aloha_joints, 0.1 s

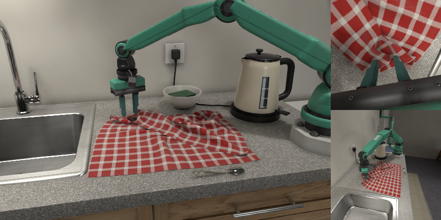R joints -19 57 59 64 43, 586 197 34, 0 0 -100, 41 91 0, 34. Camera -6 842 400, 52 -76 -38, -83 -56 -1
[-0.324, 0.999, 1.033, 1.113, 0.750, 0.31]

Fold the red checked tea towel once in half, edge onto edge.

[-0.324, 1.021, 1.046, 1.077, 0.794, 0.31]
